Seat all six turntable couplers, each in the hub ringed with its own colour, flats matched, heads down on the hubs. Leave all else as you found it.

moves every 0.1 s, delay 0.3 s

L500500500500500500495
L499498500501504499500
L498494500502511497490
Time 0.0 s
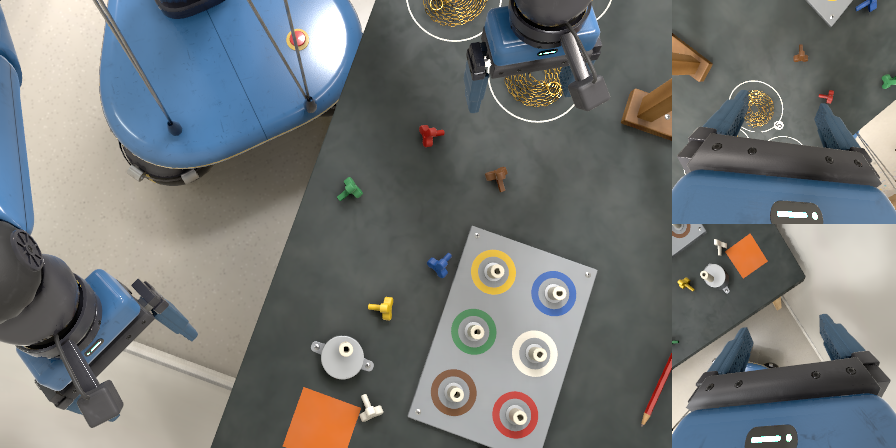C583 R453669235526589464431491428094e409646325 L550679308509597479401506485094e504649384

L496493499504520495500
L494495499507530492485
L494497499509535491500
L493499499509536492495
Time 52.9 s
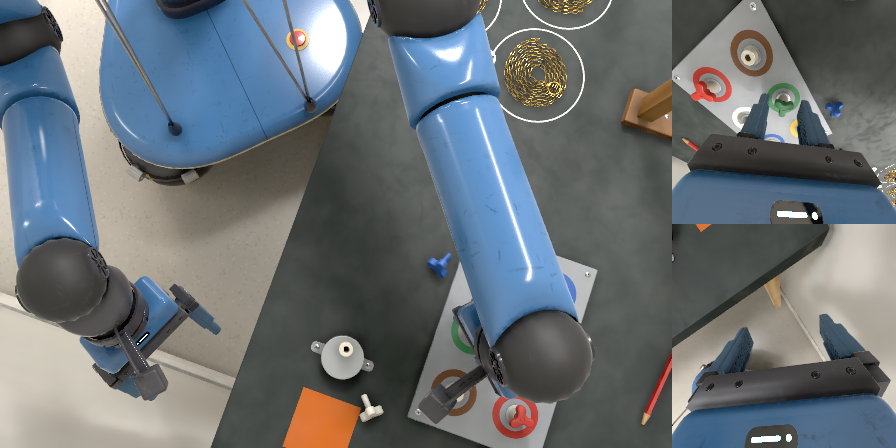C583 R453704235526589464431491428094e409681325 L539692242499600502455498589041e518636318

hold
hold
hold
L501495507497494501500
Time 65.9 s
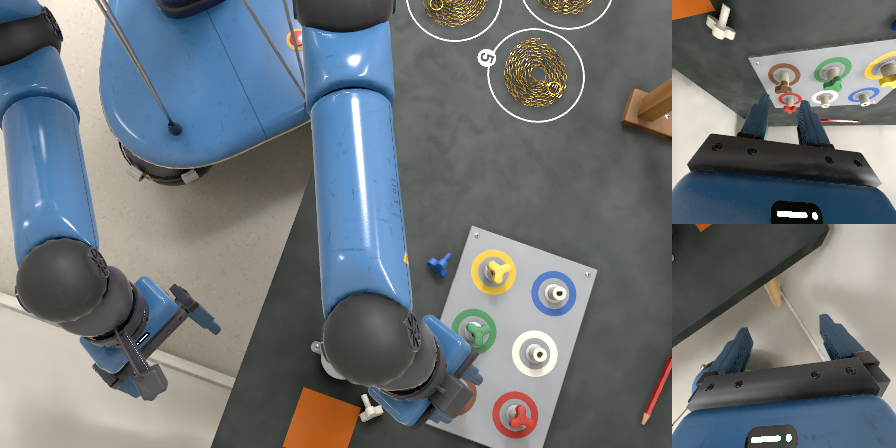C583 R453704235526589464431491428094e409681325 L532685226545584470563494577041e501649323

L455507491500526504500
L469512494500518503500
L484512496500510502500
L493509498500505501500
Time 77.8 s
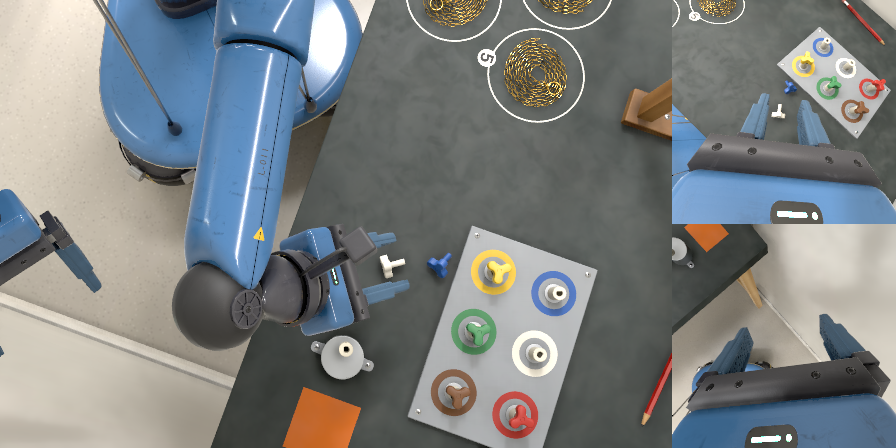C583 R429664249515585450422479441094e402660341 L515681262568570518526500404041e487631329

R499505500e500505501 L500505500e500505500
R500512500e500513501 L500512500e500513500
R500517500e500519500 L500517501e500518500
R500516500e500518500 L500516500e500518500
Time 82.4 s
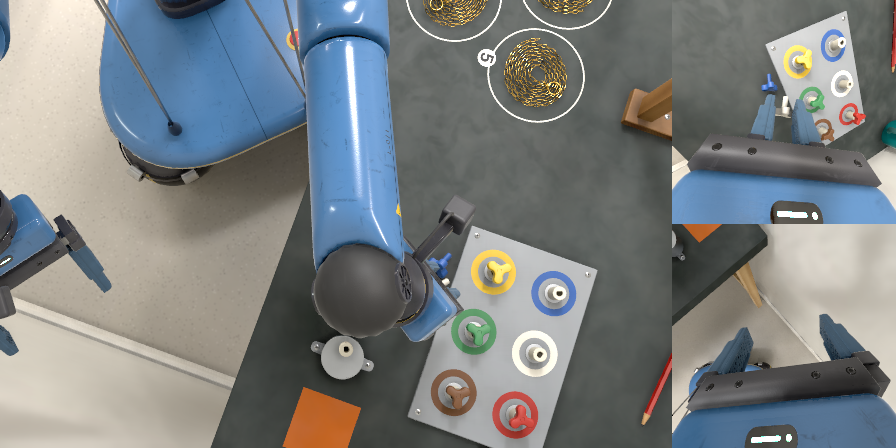C583 R429671249515585450422479441094e402667341 L529687255538593501560476424026e501643333

L527500482475481519500
L527500482475481519500
L527502481475480519500
L527503482475481518500
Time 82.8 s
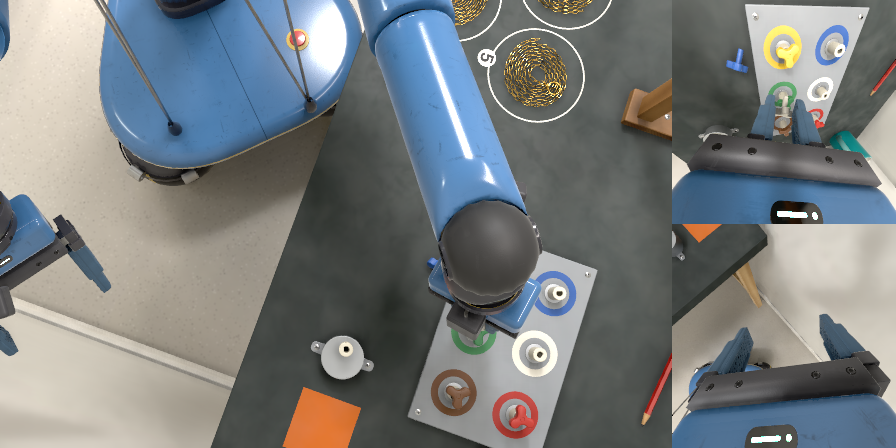C583 R429671249515585450422479441094e402667341 L540687247515595473586474456026e512646339

L523504486480485514500
L517505490485489510500
L509507494491493506500
R500500500 L504507498496496503500
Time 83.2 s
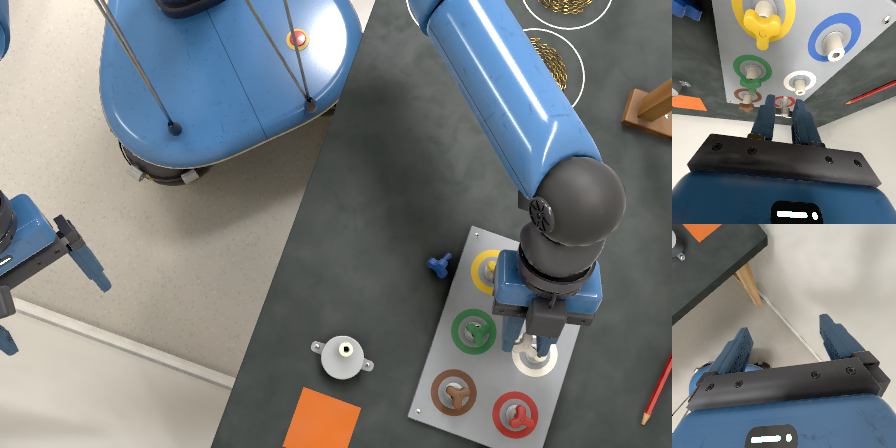C583 R429671249515585450422479441094e402667341 L553688239502581441599491491026e519649346

L501504499498499501500
hold
hold
hold
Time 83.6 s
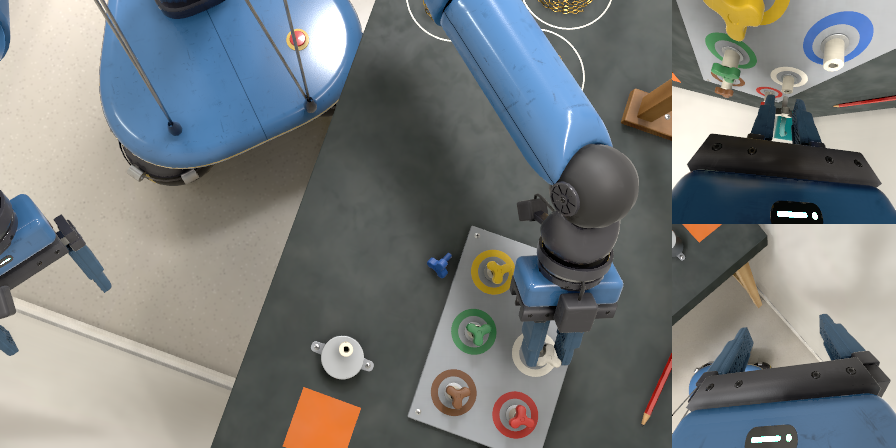C583 R429671249515585450422479441094e402667341 L558690236502572430600502504026e521650348

hold
L500502500499500500500
L500504500498500500500
L500504500
L499503500500500500490
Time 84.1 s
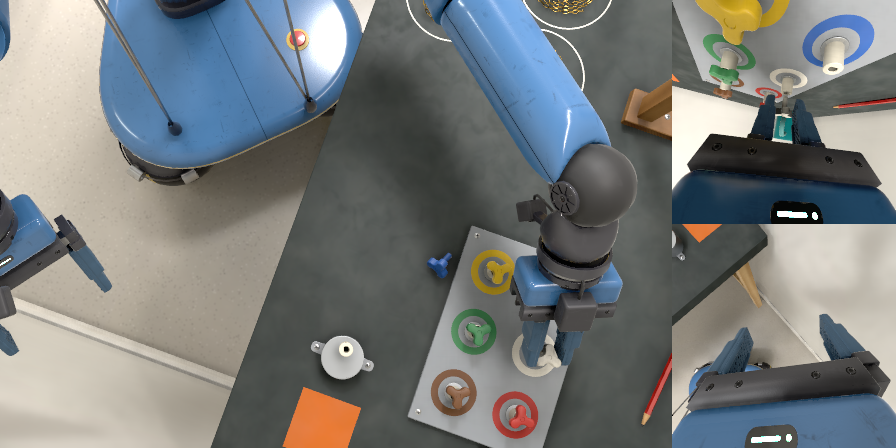C583 R429671249515585450422479441094e402667341 L558691235501571429600502504026e521650348

L500504500500500500490
L500506500500500500490
hold
hold
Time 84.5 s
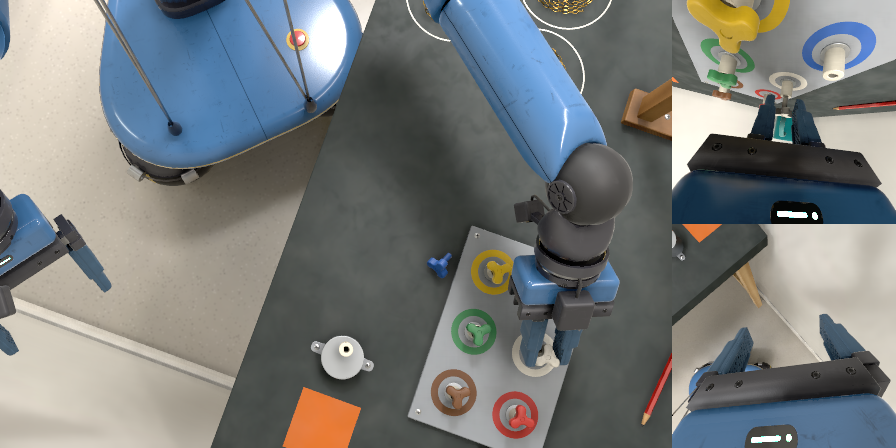C583 R429671249515585450422479441094e402667341 L558692235502570428600502504026e521651349

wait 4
L500503500500499500500
L500501500499499500500
hold
hold
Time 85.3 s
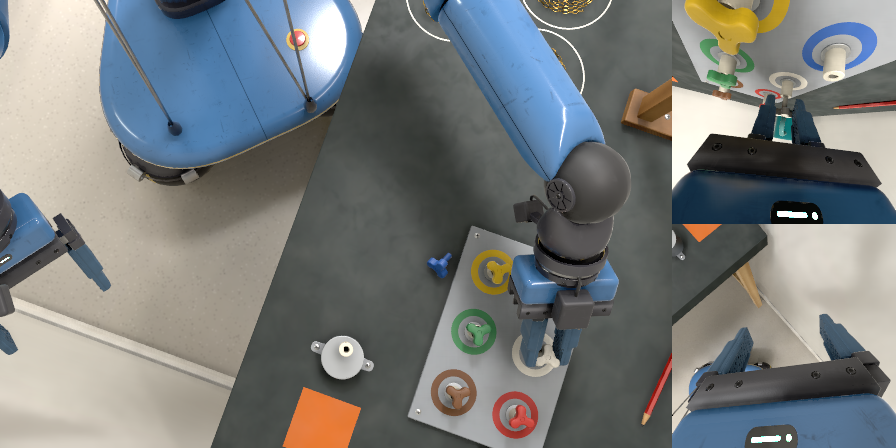C583 R428671249515585450422479441094e402667341 L558692235502569427600501504026e521651349

L499501500
L499501501
hold
L500501500
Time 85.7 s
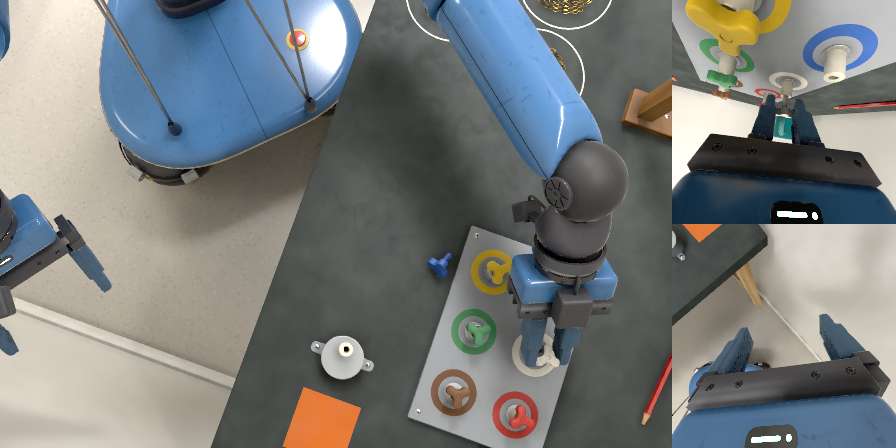C583 R429671249515585450422479441094e402667341 L558692235502568427600502504026e520652350

L500502499
hold
L500503499
L500504499
hold
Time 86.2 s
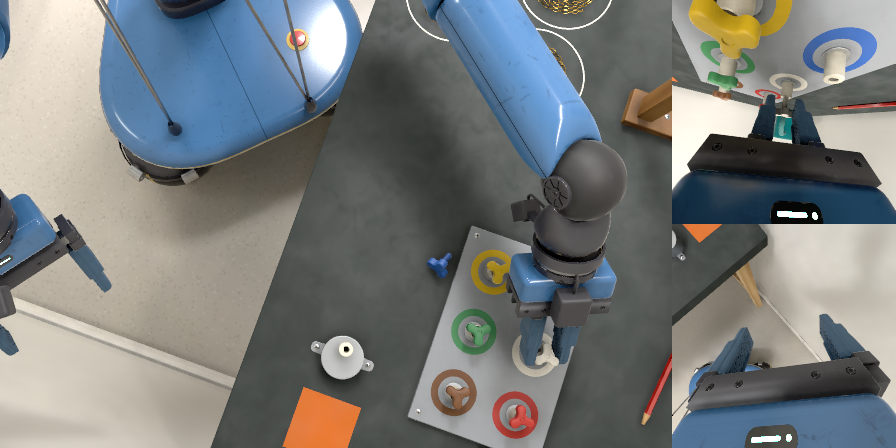C583 R429671249515585450422479441094e402667341 L558692236502568427600502504026e520652350

hold
hold
hold
L500499500499498500500
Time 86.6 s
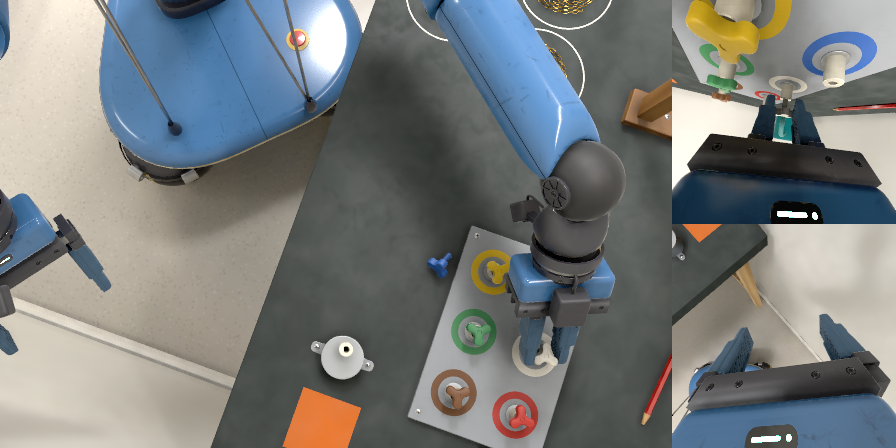C583 R429671249515585450422479441094e402667341 L558693236502568427600501505026e520652350

L500499500498496500500
L500501500
L500504500499499500500
L500505500
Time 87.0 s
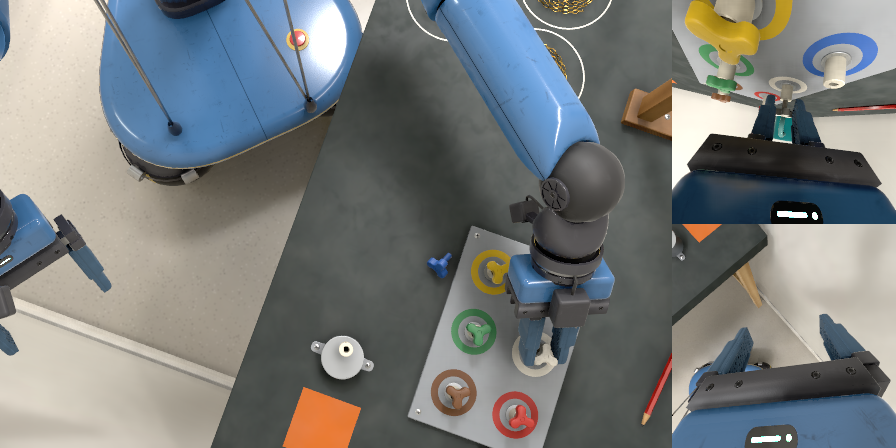C583 R429671249515585450422479441094e402667341 L558693236503568427600502506026e520652350

L500506500
hold
hold
hold
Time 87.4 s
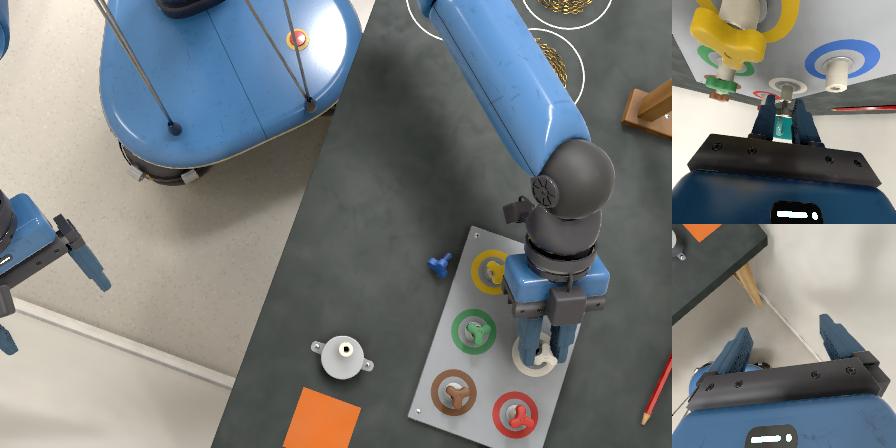C583 R429671249515585450422479441094e402667341 L558694236505566425600501508026e519653351

hold
L500503499501500500500
L500506500502500500500
L500509500
L500512500
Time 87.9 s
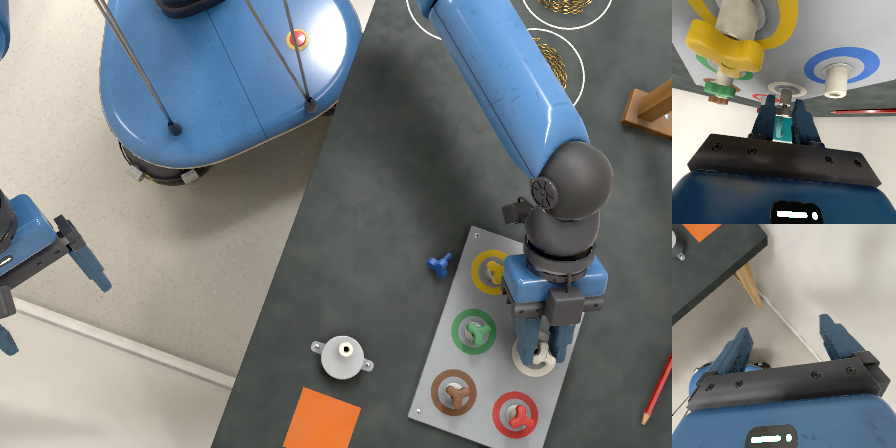C583 R429671249515585450422479441094e402667341 L558695236505567426600502508026e519653351

hold
hold
hold
hold
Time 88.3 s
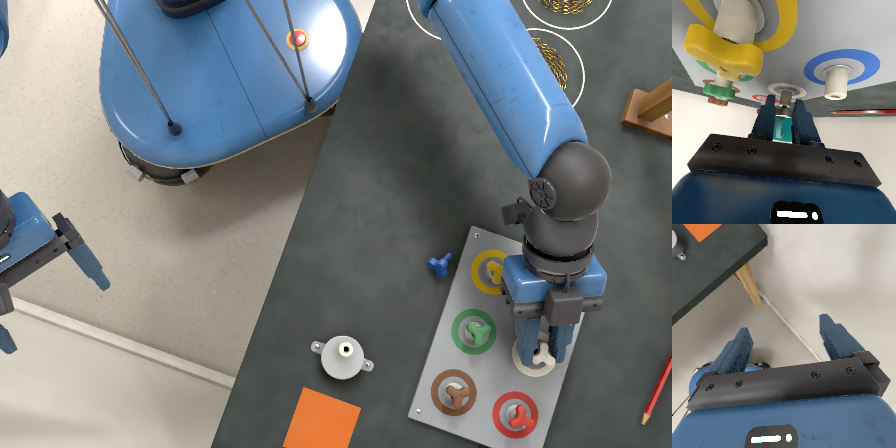C583 R428671249515585450422479441094e402667341 L558696235506566425600501508026e519652350

L500509500
L500508500
L500510500
L500512500
L500513500
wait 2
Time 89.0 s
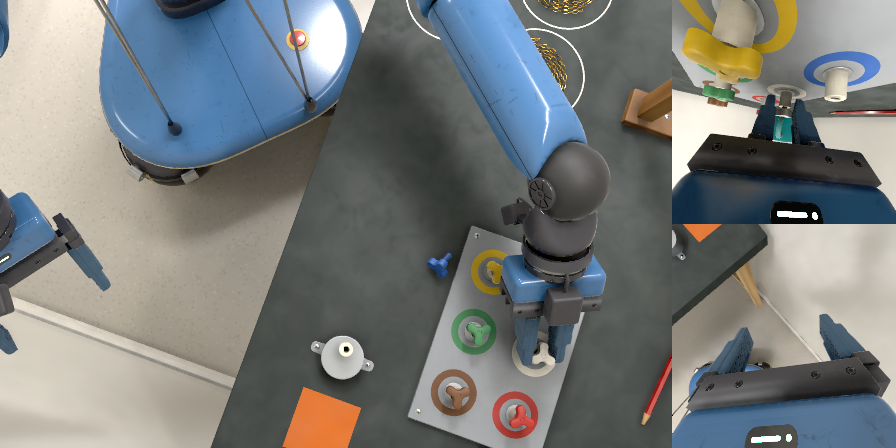C583 R428671249515585450422479441094e402667341 L558696235506566425600501508026e519652350

L500504500
L500500500
L500499500
L500499500501500500515
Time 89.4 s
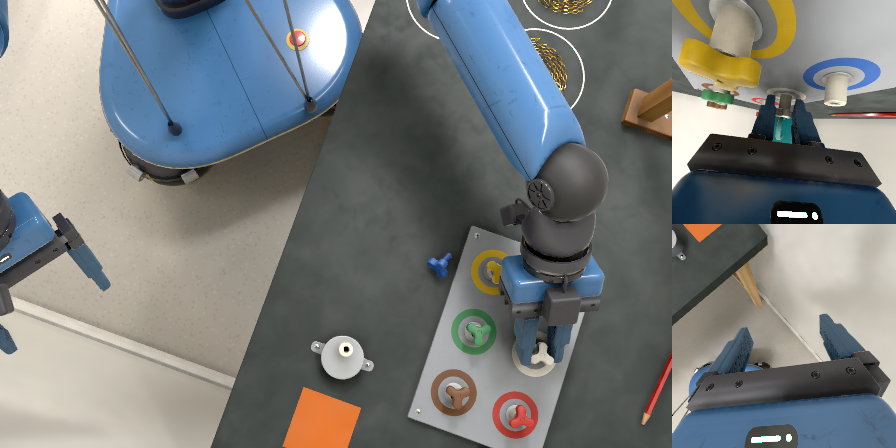C583 R428671249515585450422479441094e402667341 L558697235506566425600501508026e519652350

hold
hold
hold
hold
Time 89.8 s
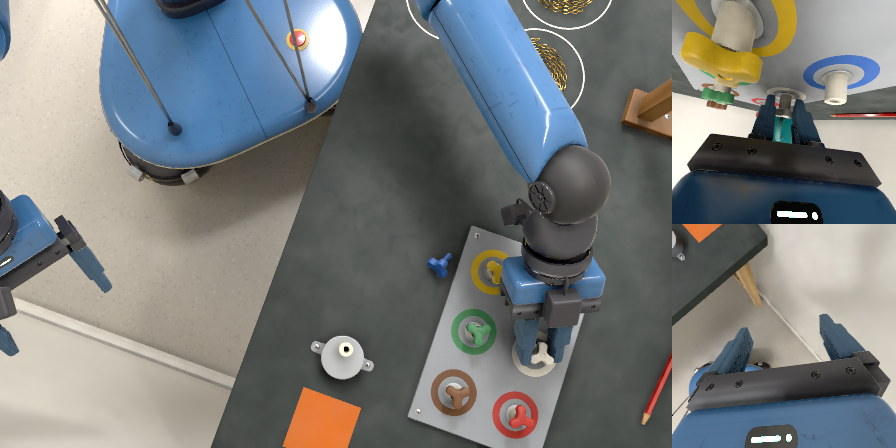C583 R429671249515585450422479441094e402667341 L558697235506568427600501509026e519652350

hold
hold
L500496501
L500491502
L500483504
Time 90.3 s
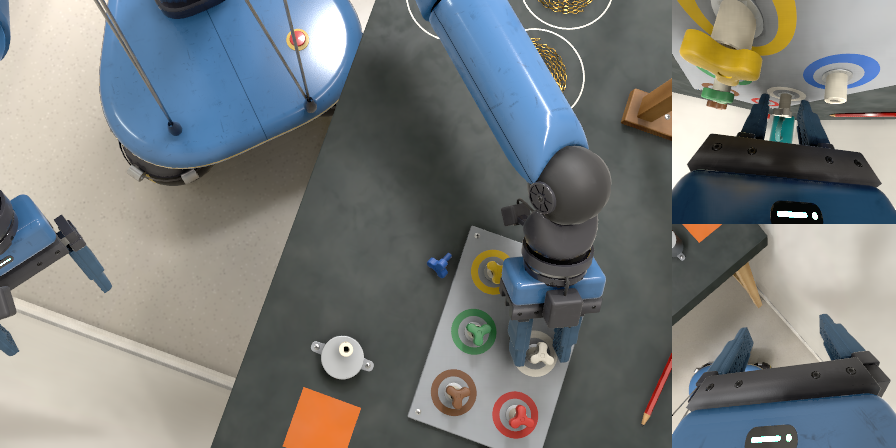C583 R429671249515585450422479441094e402667341 L558697235505568427600501508041e519652350

L499478506
L499480506
L499486505
L500493502
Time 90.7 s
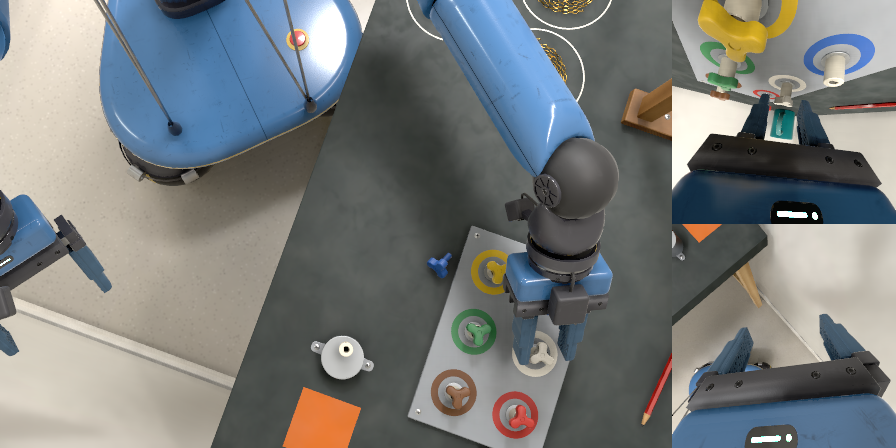C583 R429671249515585450422479441094e402667341 L558691237506568427600501508041e519653351

L500498500
hold
hold
L496494504504504499496
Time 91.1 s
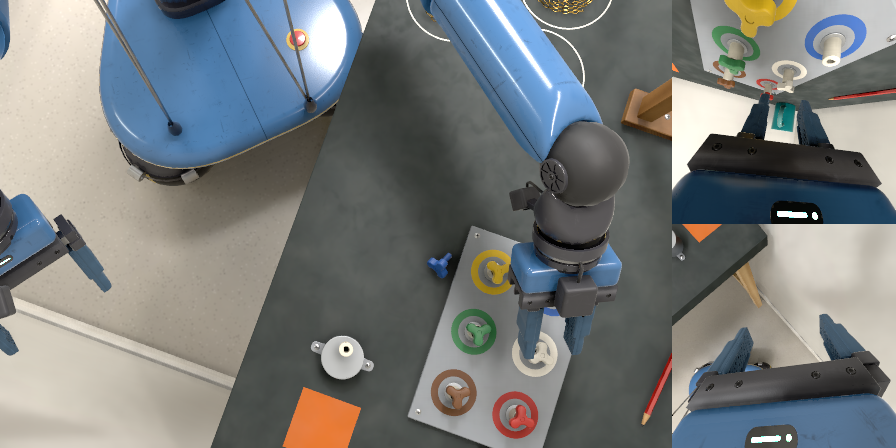C583 R429671249515585450422479441094e402667341 L557686238506568427600501509041e518654352

L491489508509508497492
L484490514516514494500
L477495520523519491488
L476498523526521490500
L476500524526521490496
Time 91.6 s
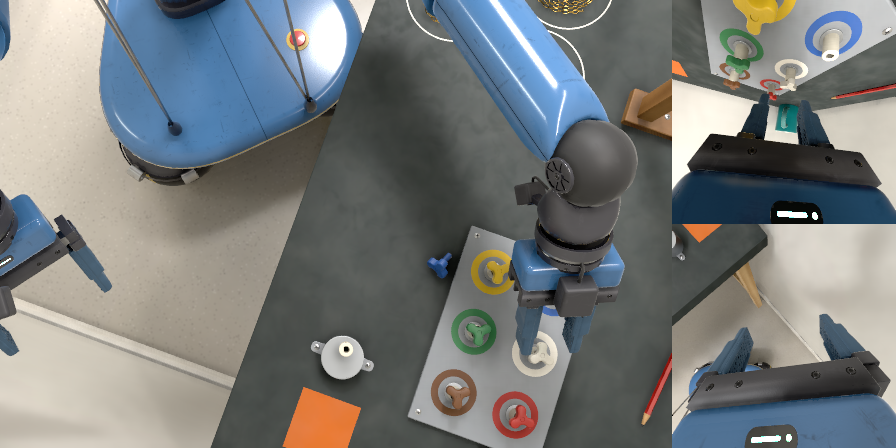C583 R429671249515585450422479441094e402667341 L556684240503572431600499503041e519653351

L476503525526521490500
L477504525526522490500
L477506525526522490500
L479507524526521491500
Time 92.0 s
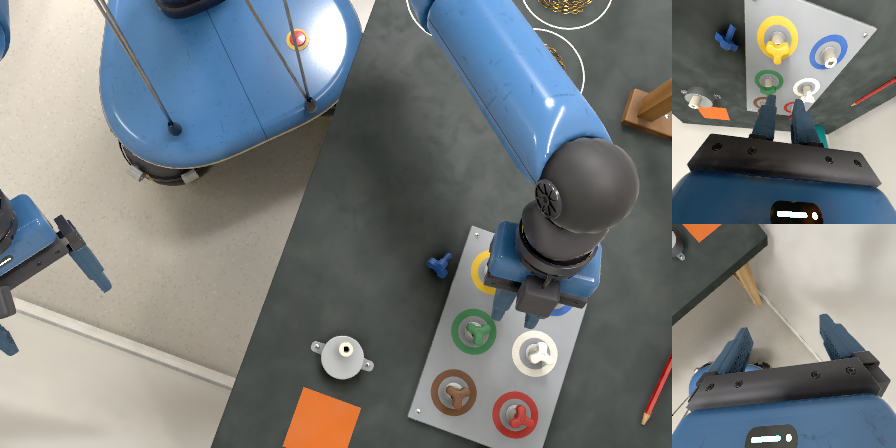C583 R429671249515585450422479441094e402667341 L546683249498592461595489471025e518649344

L483509520521517492500
L488509514515512494500
L493509509509507497500
L497507504504503499500
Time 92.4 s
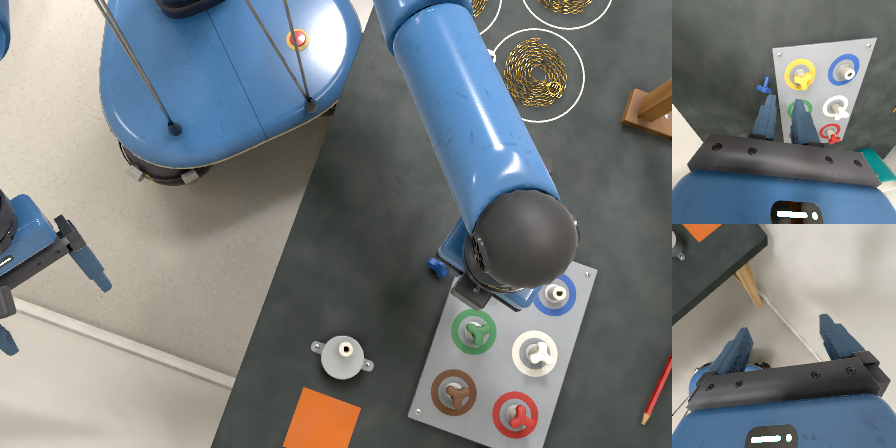C583 R429671249515585450422479441094e402667341 L536685260506600498579494439025e513644336

L499504502502501499500
hold
hold
hold
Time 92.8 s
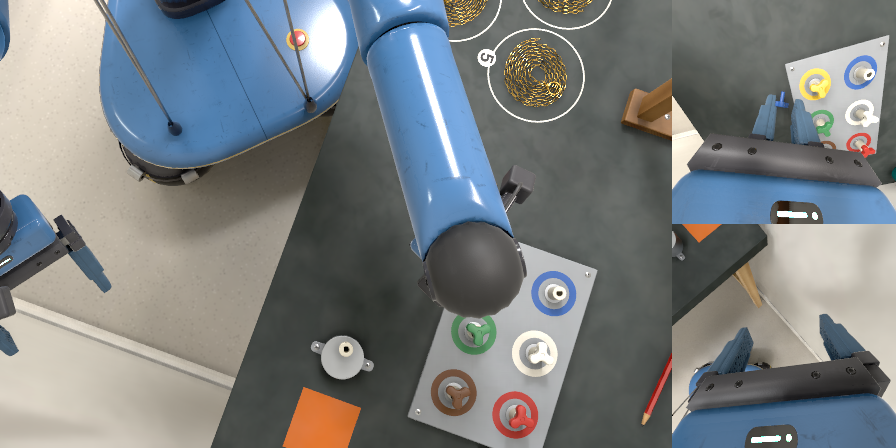C583 R429671249515585450422479441094e402667341 L533689264512599512571500429025e509643334

hold
L500504500
L500509500
L500513500
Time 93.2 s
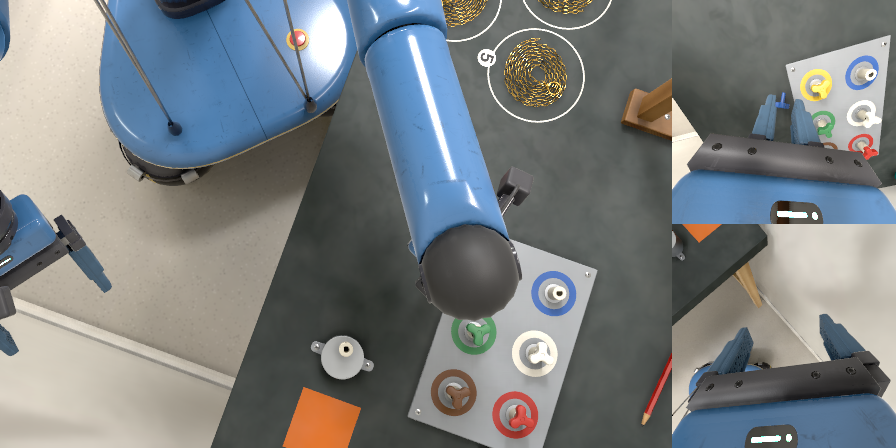C583 R429671249515585450422479441094e402667341 L532689264513598513570500429025e509643334

L500516500
L500513500
L499508501
L499504500
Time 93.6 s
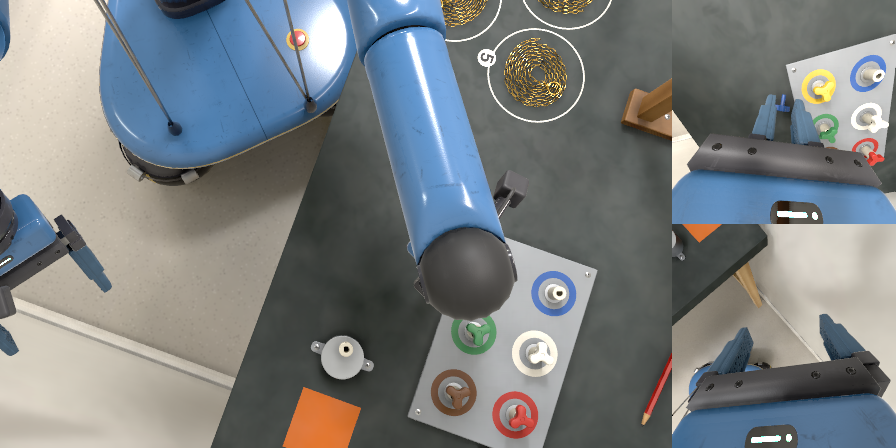C583 R429671249515585450422479441094e402667341 L532694264513598513571500429025e509643334

hold
L500500500
L500500500500500501484
hold
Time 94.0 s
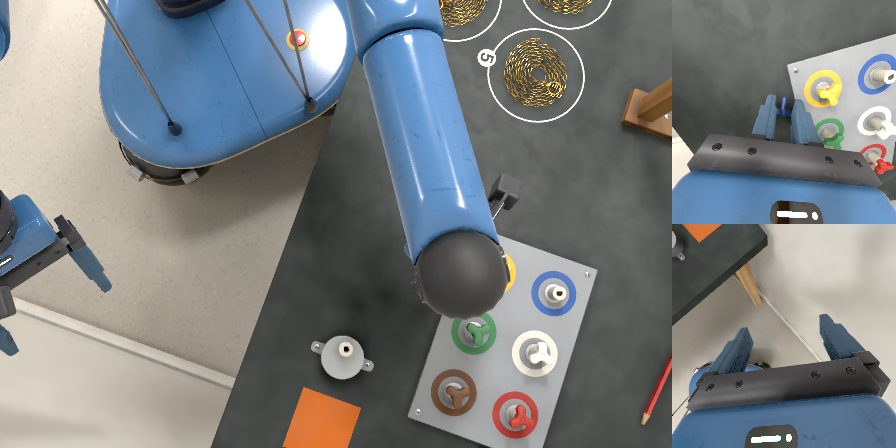C583 R429671249515585450422479441094e402667341 L532697264513598513570500429025e509643335

hold
hold
hold
hold
L500499501
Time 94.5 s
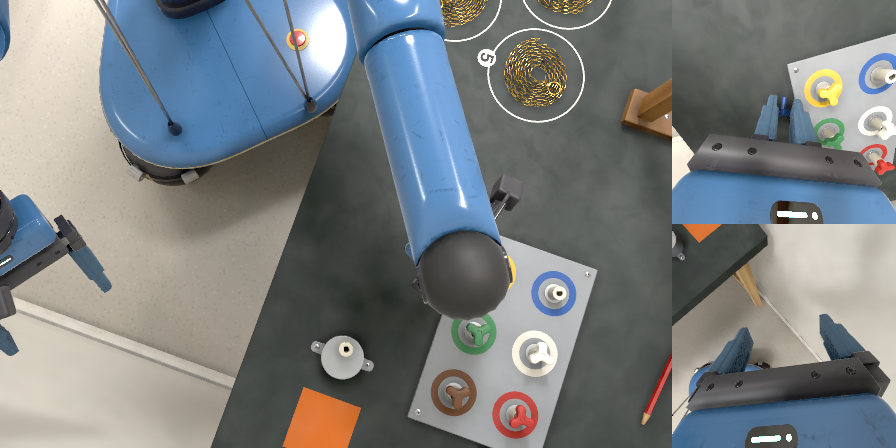C583 R429671249515585450422479441094e402667341 L532697264512599513570501429013e509643335

L500495501
L500490500
L500484500
L500481500
L500484500
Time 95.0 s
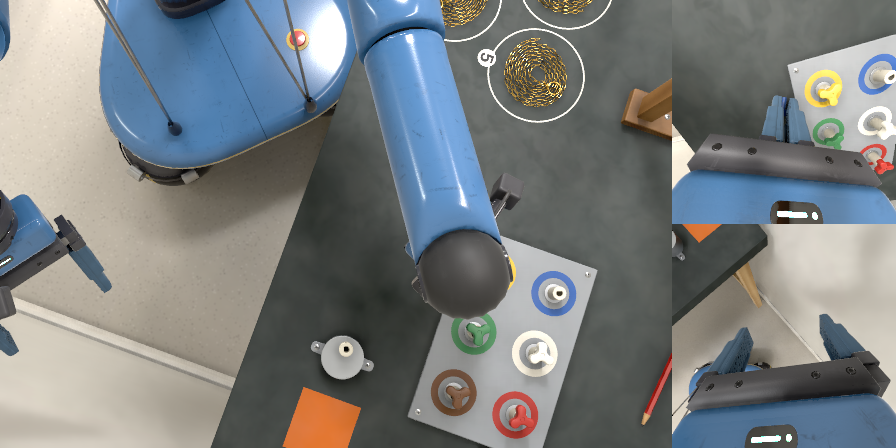C583 R429671249515585450422479441094e402667341 L532696264512599513570501429010e509643335

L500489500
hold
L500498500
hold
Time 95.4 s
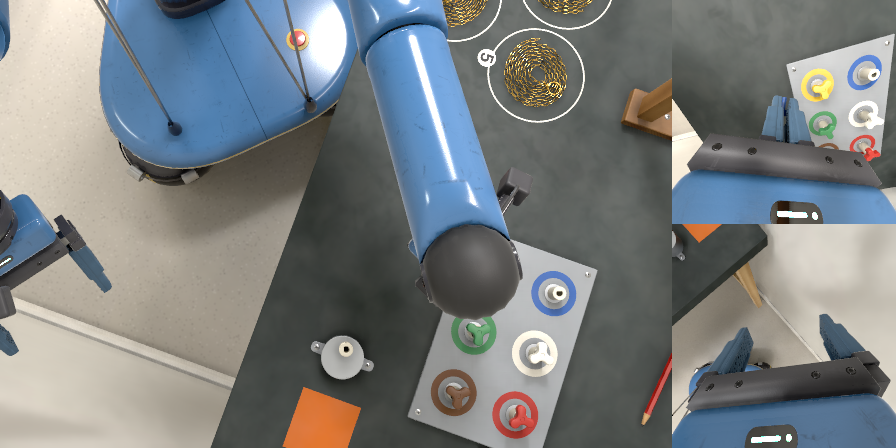C583 R429671249515585450422479441094e402667341 L532689264512599512570501429010e509643334

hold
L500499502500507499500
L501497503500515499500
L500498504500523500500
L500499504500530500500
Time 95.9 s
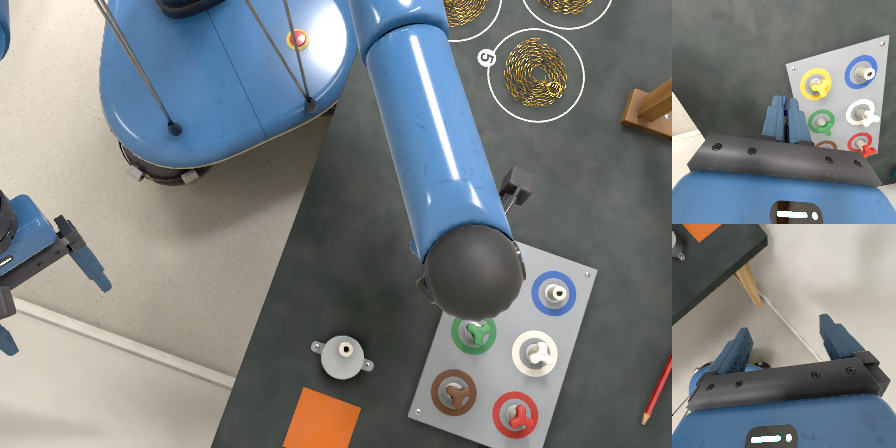C583 R429671249515585450422479441094e402667341 L532688264512599513570501429010e509642334

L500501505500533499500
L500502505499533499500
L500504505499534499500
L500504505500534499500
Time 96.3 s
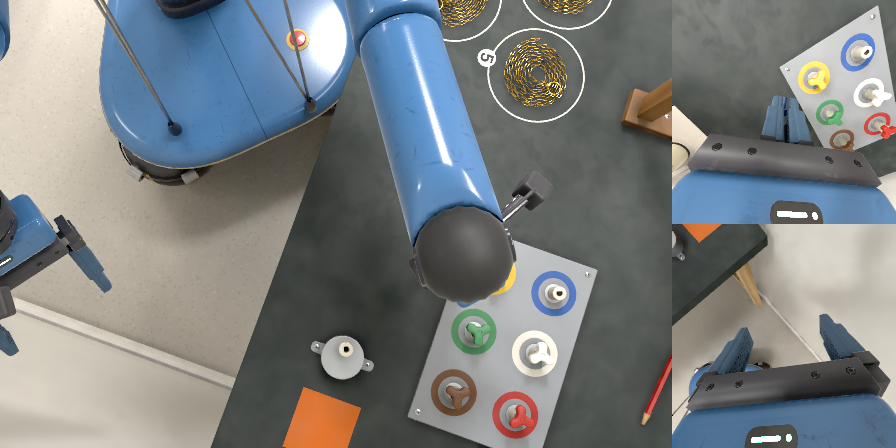C583 R429671249515585450422479441094e402667341 L532687265516598508543500410010e508646338

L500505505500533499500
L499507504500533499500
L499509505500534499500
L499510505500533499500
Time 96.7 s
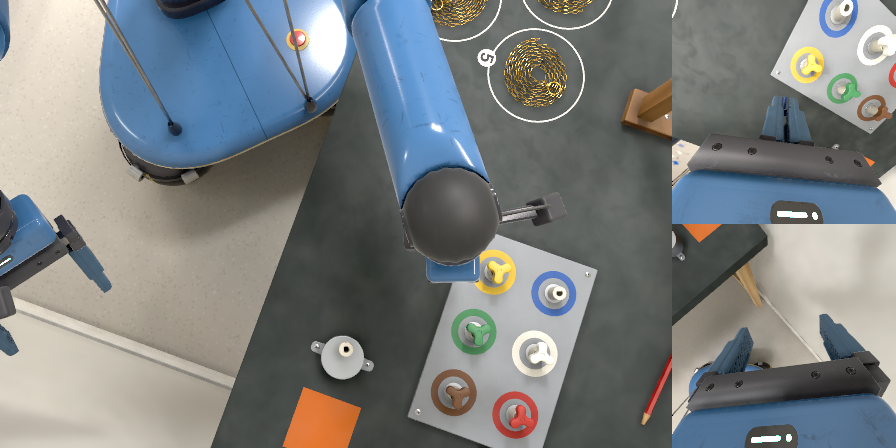C583 R429671249515585450422479441094e402667341 L532689268519598498493499400010e507651345

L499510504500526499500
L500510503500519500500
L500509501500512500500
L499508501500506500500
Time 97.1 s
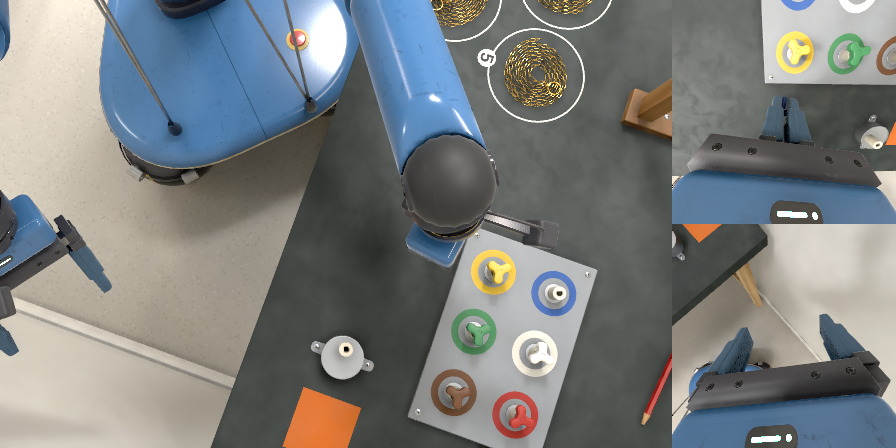C583 R429671249515585450422479441094e402667341 L532692270517598489446500416010e506656352

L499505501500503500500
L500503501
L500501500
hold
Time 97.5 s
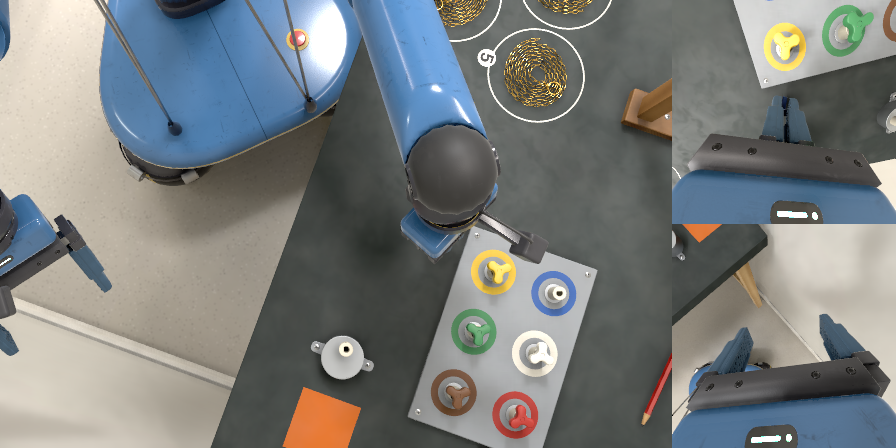C583 R429671249515585450422479441094e402667341 L532697270514598486430500429010e506657355

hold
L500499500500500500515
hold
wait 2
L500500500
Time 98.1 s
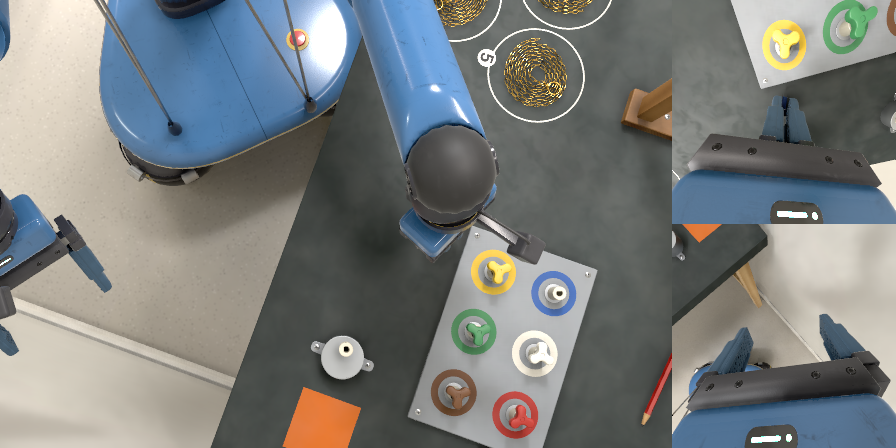C583 R429671249515585450422479441094e402667341 L532697270514598486429500430010e506657355

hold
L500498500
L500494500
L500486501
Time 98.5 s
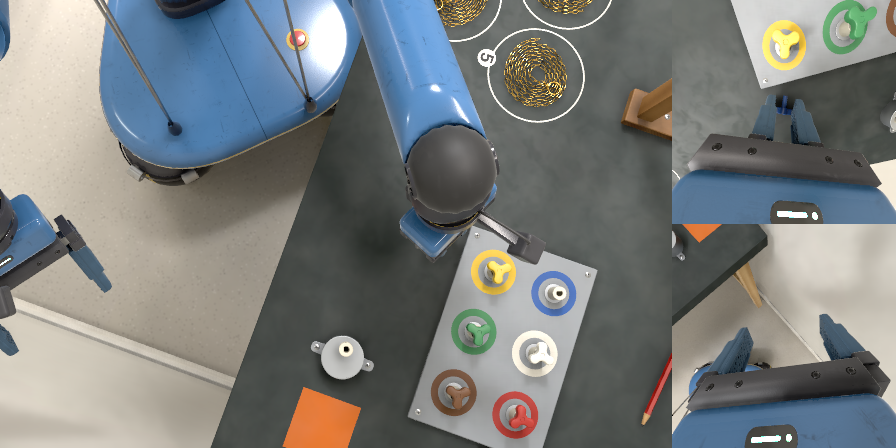C583 R429671249515585450422479441094e402667341 L532697270514598486429500430025e506657355

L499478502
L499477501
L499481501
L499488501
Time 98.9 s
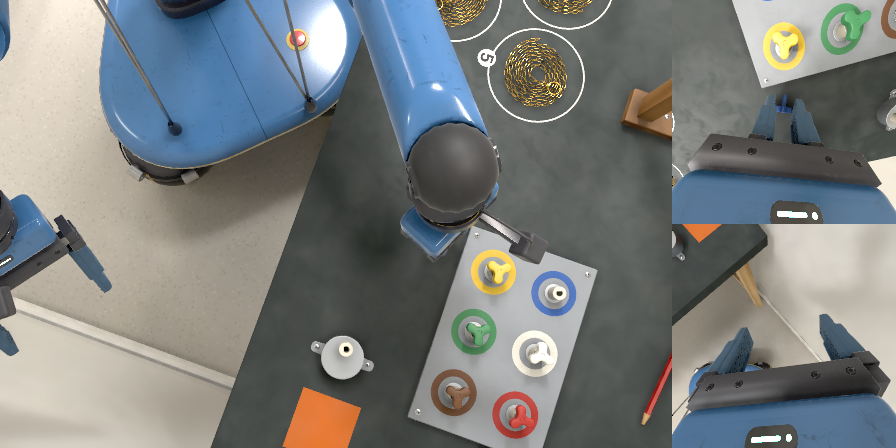C583 R429671249515585450422479441094e402667341 L532694270514598486429500430025e506657354

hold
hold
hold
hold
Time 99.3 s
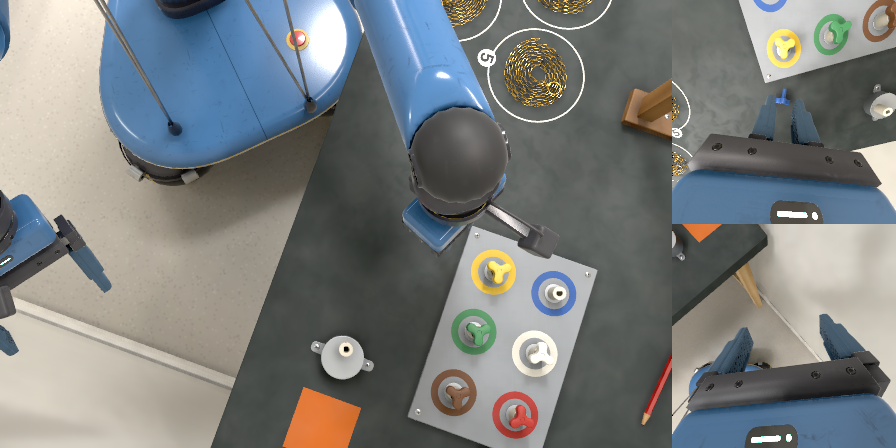C583 R429671249515585450422479441094e402667341 L531686271514598486429500429025e506656353

hold
L500497500495500495505
L499496500489500489511
L498499501482500483500
L499501502476500477517
L499503503474500474500
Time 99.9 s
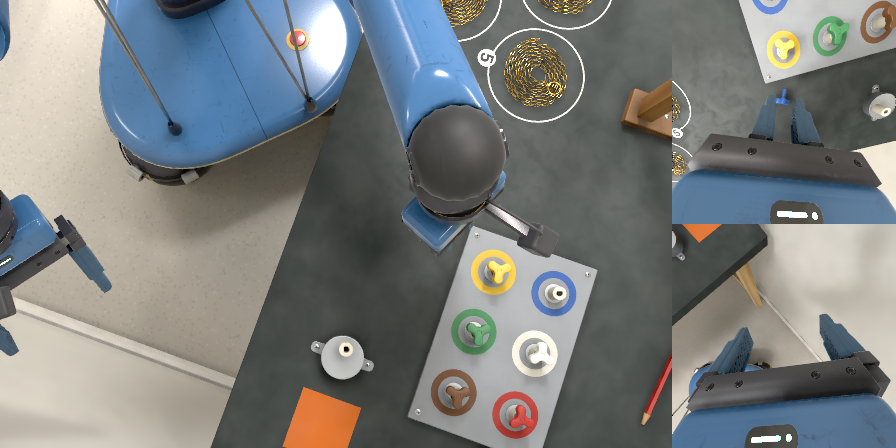C583 R429671249515586450422479441094e402667341 L531686271517597483429500429025e506657354

L498504503474501474500
L497505502478501479500
L497505502484501485500
L498505501490501491500
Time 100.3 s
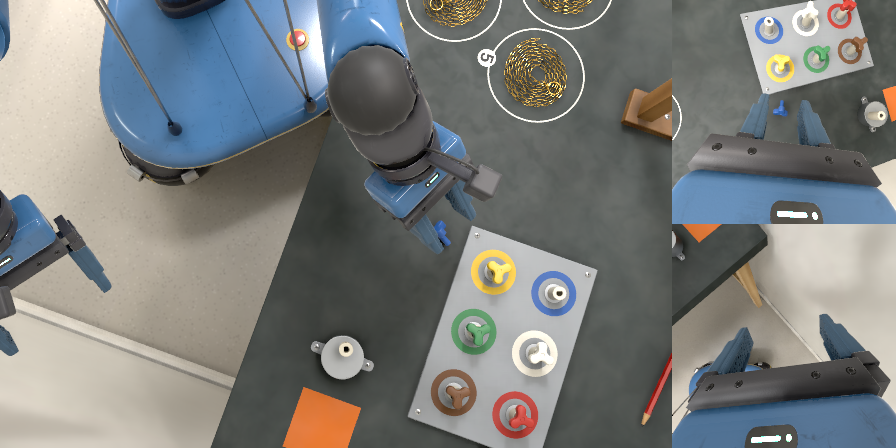C583 R429671249515585450422479441094e402667341 L531686271545577455429500429042e498665374

L499505500494501495500
L499503500
hold
hold
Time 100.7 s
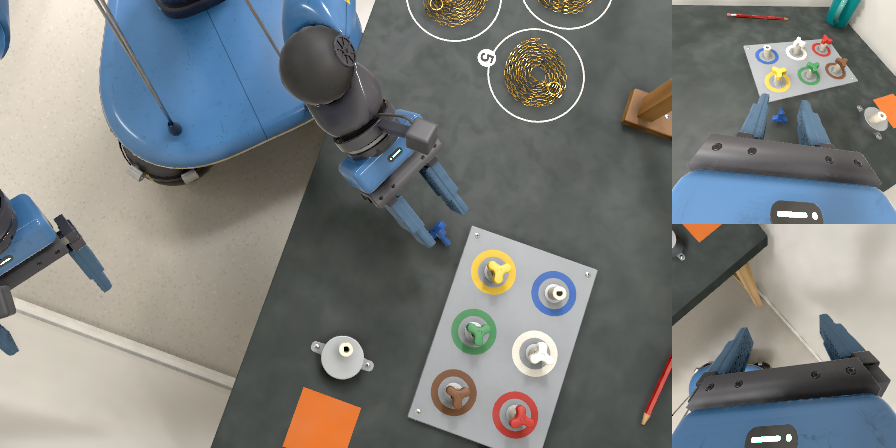C583 R429671249515585450422479441094e402667341 L530688272560551438428500430042e496667388

hold
hold
L502505499
L503510498
L503516497500499499500
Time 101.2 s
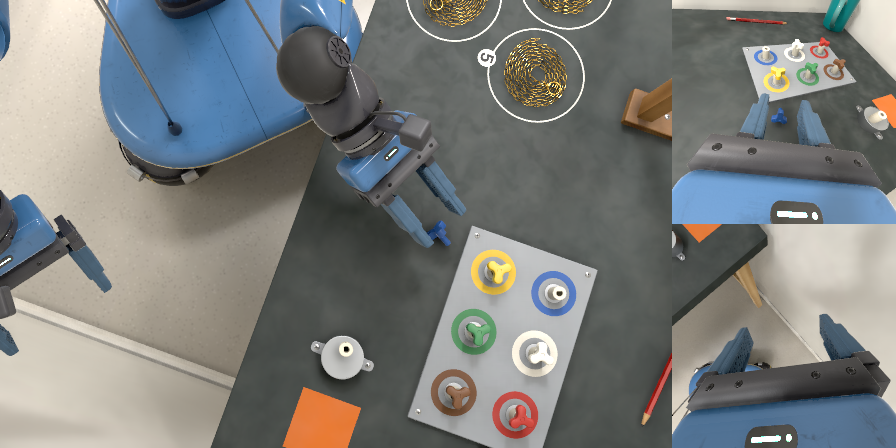C583 R429671249515585450422479441094e402667341 L529689272561548437428500431042e496667389

L503520496
L502517497
L502510499
L501505500
